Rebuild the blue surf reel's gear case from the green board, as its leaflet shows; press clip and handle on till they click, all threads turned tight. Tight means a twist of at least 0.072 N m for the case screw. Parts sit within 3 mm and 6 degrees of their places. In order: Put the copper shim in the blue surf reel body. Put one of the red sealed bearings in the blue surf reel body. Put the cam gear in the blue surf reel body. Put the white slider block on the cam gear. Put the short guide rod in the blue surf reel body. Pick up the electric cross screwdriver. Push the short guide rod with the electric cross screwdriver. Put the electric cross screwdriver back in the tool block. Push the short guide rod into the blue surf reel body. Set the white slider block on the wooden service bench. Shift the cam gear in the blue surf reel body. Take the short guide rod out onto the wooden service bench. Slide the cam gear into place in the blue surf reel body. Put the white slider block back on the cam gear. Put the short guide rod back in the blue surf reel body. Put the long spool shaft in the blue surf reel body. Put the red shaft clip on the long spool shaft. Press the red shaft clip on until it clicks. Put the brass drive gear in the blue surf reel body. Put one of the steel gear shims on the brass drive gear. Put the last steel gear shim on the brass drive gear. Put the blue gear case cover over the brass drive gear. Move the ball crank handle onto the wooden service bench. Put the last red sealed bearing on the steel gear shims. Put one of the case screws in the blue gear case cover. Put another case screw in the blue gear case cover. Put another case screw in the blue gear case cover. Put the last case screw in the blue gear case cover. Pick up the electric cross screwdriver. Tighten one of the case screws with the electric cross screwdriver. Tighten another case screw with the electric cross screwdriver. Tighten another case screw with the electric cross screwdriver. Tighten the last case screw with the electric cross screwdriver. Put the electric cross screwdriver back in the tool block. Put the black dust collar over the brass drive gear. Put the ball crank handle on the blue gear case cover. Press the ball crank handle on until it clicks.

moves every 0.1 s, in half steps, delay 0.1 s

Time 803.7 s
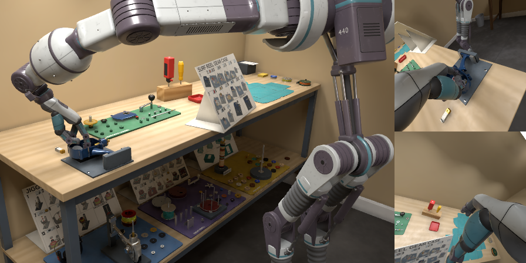C521 R540503693500600500456500590119t521486652i530630654m506630655e645497718 L391632540487599490409484461000t545404618i540364649m507450580e460521502

L498500502
hold
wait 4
L500498500
L500494500
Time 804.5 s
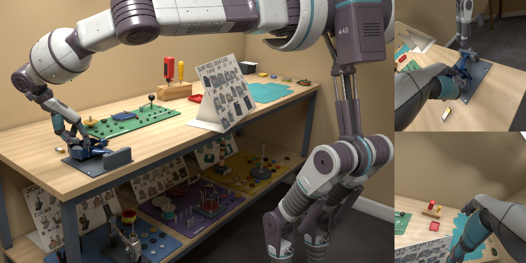C521 R540503693500600500456500590119t521486652i530630654m506630655e645497718 L390632540487599490409484461000t545404618i540364649m507450580e460521502

L502494498
L504496497
L507498495
L509500492
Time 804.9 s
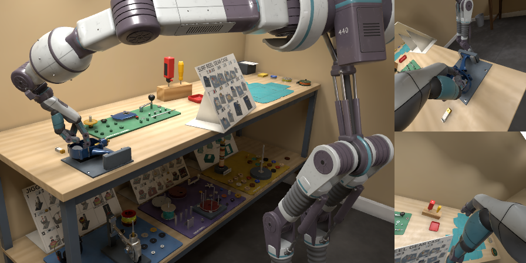C521 R540503693500600500456500590119t521486652i530630654m506630655e645497718 L391631540487599490409484461000t545404618i540364649m507450580e461521501

L507502493
L503504495
L502504498
L502506500
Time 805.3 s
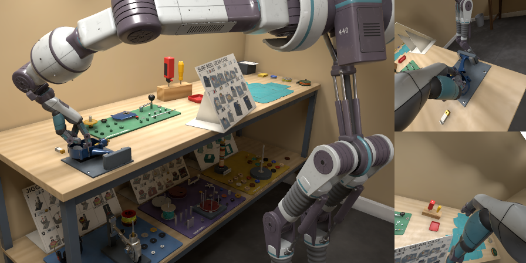C521 R540503693500600500456500590119t521486652i530630654m506630655e645497718 L392631539487599490409484461000t545404618i540364649m507450580e461520500

L500504500
L500504500
hold
Li500499500
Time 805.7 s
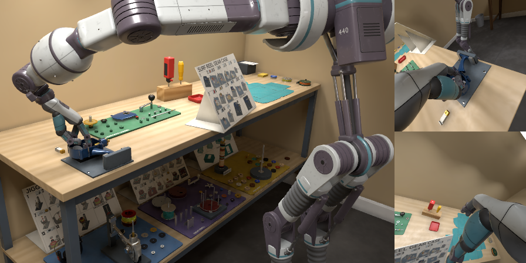C521 R540503693500600500456500590119t521486652i530630654m506630655e645497718 L392632539487599490409484461000t545404618i540364649m507450580e461520500

hold
hold
hold
hold
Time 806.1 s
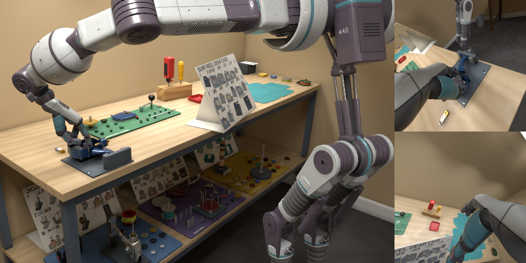C521 R540503693500600500456500590119t521486652i530630654m506630655e645497718 L392632539487599490409484461000t545404618i541363649m507450580e461520501

L498500500
Li499501501
hold
L500500500500500502500
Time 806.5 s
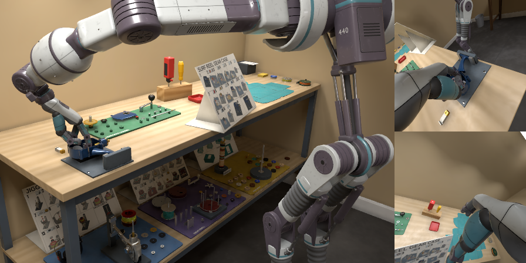C521 R540503693500600500456500590119t521486652i530630654m506630655e645497718 L392632539487599490409484461000t545404618i540363649m507450580e461520501

Li499500500
Li500499499
hold
Li500500499
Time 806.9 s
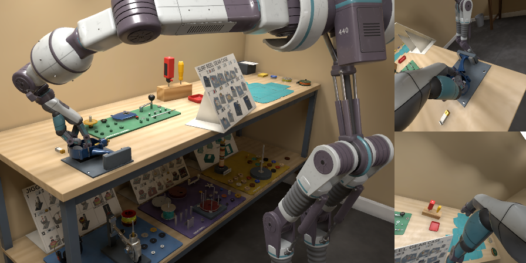C521 R540503693500600500456500590119t521486652i530630654m506630655e645497718 L392632539487599490409484461000t545404618i540363650m507450580e461520500

Li500501500
hold
hold
Li500501501
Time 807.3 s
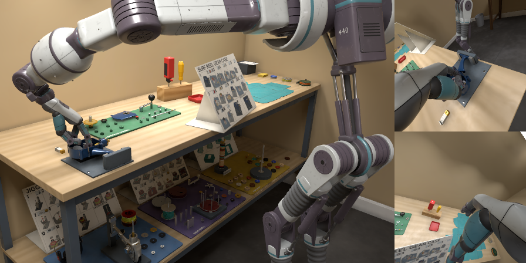C521 R540503693500600500456500590119t521486652i530630654m506630655e645497718 L392632539487599490409484461000t545404618i540363649m507450580e461520500

L498502500
L496502501i500502501
L496502503
L496502503
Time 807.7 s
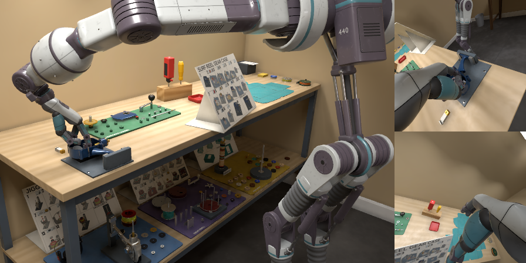C521 R540503693500600500456500590119t521486652i530630654m506630655e645497718 L392632539487599490409484461000t545404618i540363650m507450580e461520501

L496502503
hold
hold
L498502500
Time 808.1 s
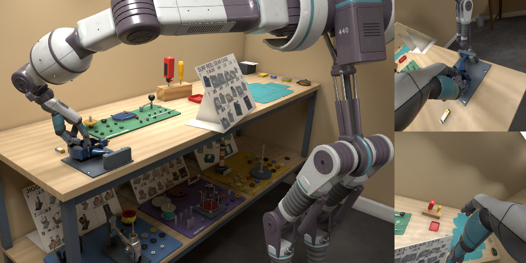C521 R540503693500600500456500590119t521486652i530630654m506630655e645497718 L391632539487599490409484461000t545404618i540364650m507450580e461520501

hold
hold
hold
hold
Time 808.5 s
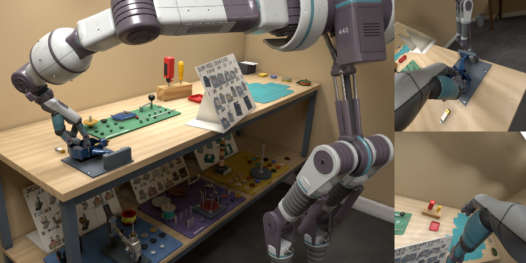C521 R540503693500600500456500590119t521486652i530630654m506630655e645497718 L391632539487599490409484461000t545404618i540364650m507450580e461521501

L498500502
Li500500499
hold
L498500502
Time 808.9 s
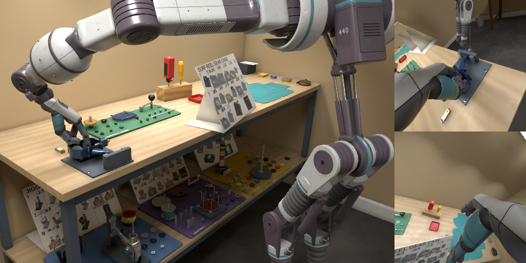C521 R540503693500600500456500590119t521486652i530630654m506630655e645497718 L391632540487599490409484461000t545404618i540365650m507450580e461521502

Li500501500
L498500502i500499500
L498500500
hold
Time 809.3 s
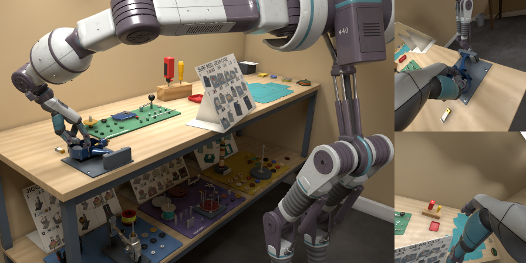C521 R540503693500600500456500590119t521486652i530630654m506630655e645497718 L391632540486599490409484461000t545404618i540365649m507450580e461521502

hold
Li500500501
hold
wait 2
L500498500
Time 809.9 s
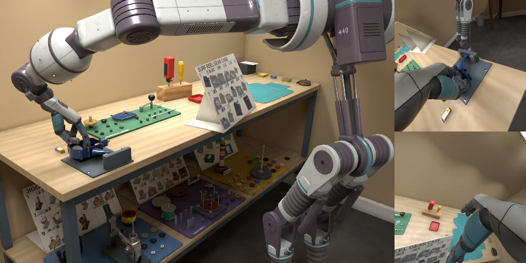C521 R540503693500600500456500590119t521486652i530630654m506630655e645497718 L390632540486599490409484461000t545404618i540363650m507450580e461521502

L500496500
L500496500
L502498498
L504500497
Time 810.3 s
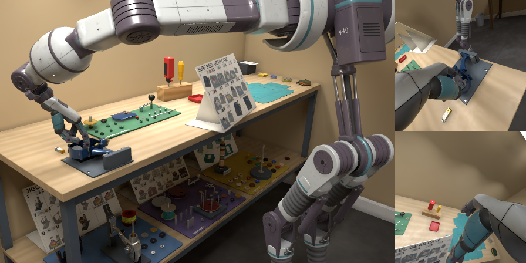C521 R540503693500600500456500590119t521486652i530630654m506630655e645497718 L390631540486599490409484461000t545404618i540364650m507450580e461520502

L506500497
L505502495
hold
L500504498
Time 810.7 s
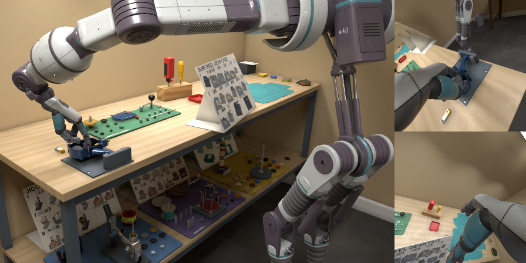C521 R540503693500600500456500590119t521486652i530630654m506630655e645497718 L391631539486599490409483461000t545404618i540364650m507450580e461520500

L500504500
hold
Li500499499
hold
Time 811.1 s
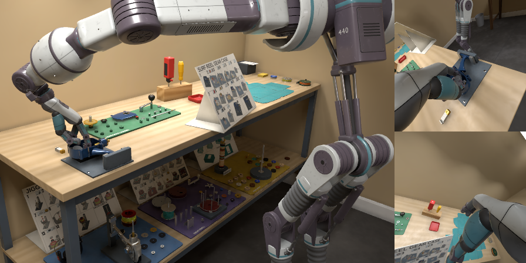C521 R540503693500600500456500590119t521486652i530630654m506630655e645497718 L392632539486599490409484461000t545404618i540364650m507450580e461520501

Li500500499
hold
hold
Li500501501
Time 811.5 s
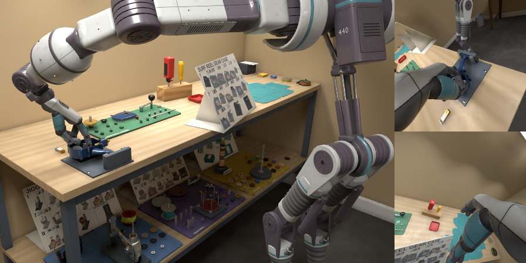C521 R540503693500600500456500590119t521486652i530630654m506630655e645497718 L392632539486599490409484461000t545404618i540363649m507450580e461520501

L500502500
L498502500
hold
L496502503
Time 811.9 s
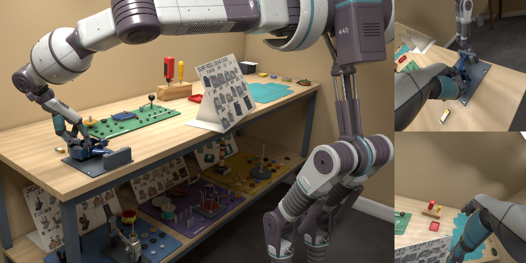C521 R540503693500600500456500590119t521486652i530630654m506630655e645497718 L392632539487599490409484461000t545404618i540363649m507450580e461520501

hold
L496502503
L496502503i499501500
hold
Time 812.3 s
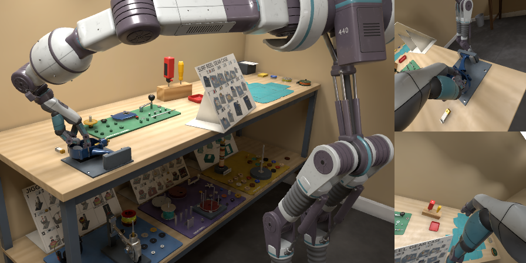C521 R540503693500600500456500590119t521486652i530630654m506630655e645497718 L391632540487599490409484461000t545404618i540364650m507450580e461521502

L498502502
hold
hold
hold
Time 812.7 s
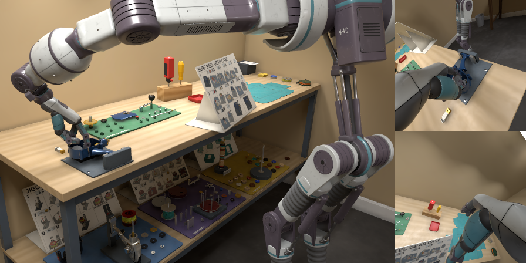C521 R540503693500600500456500590119t521486652i530630654m506630655e645497718 L391632540487599490409484461000t545404618i540364649m507450580e460521502

hold
hold
L500500500
L500498500
L498496500
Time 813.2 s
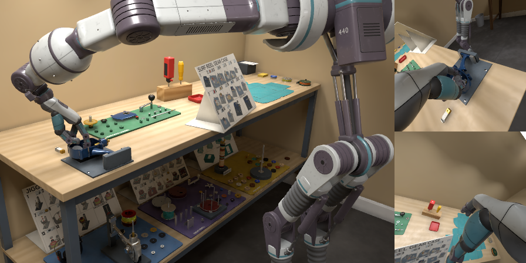C521 R540503693500600500456500590119t521486652i530630654m506630655e645497718 L391632540487599490409484461000t545404618i540364650m507450580e460521502

L500496500
L501498496502496498500
L504502491503492493500i500499500
L506506487502490489500
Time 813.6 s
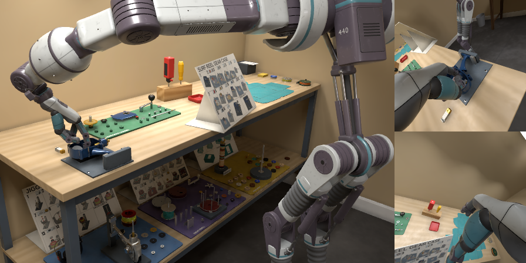C521 R540503693500600500456500590119t521486652i530630654m506630655e645497718 L391631539488599491410485459000t545404618i540364650m507450580e461520502

L505510485504488489500
L506510487504488489500
L504510489502490491500
L501508496501494496500
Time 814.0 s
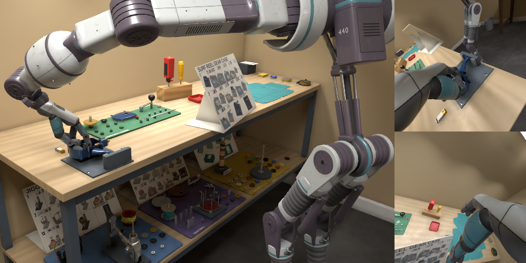C521 R540503693500600500456500590119t521486652i530630654m506630655e645497718 L393633536497600492413494451000t545404618i540363649m507450580e459522504

L500506500
L500504500
hold
hold
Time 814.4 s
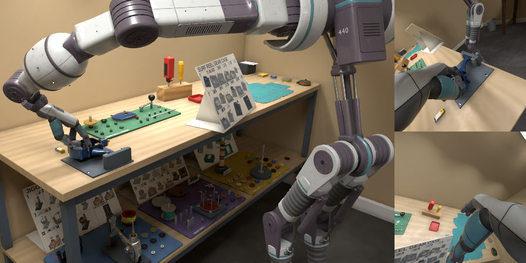C521 R540503693500600500456500590119t521486652i530630654m506630655e645497718 L393634536498600493414495450000t545404618i540363649m507450580e459523505

Li501501500
hold
hold
hold
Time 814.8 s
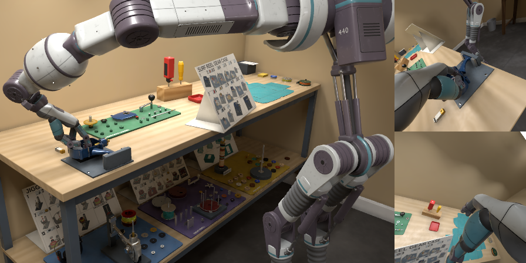C521 R540503693500600500456500590119t521486652i530630654m506630655e645497718 L393634536498600493414495450000t545404618i541364649m507450580e459523505

L500502500
hold
L500504500
Li499500501
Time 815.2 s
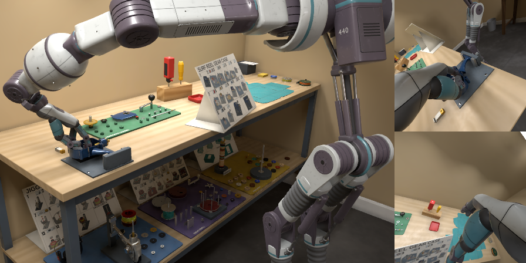C521 R540503693500600500456500590119t521486652i530630654m506630655e645497718 L393634536498600493414495450000t545404618i541364649m507450580e459523505

L498504500
hold
Li499500500
L498504502i499502500
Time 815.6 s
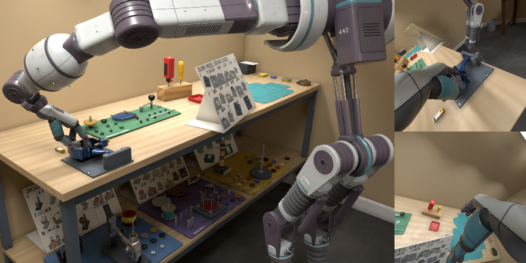C521 R540503693500600500456500590119t521486652i530630654m506630655e645497718 L393635536498600493414495450000t545404618i541363650m507450580e459523506

hold
L498502502i499501500
Li498502501
hold
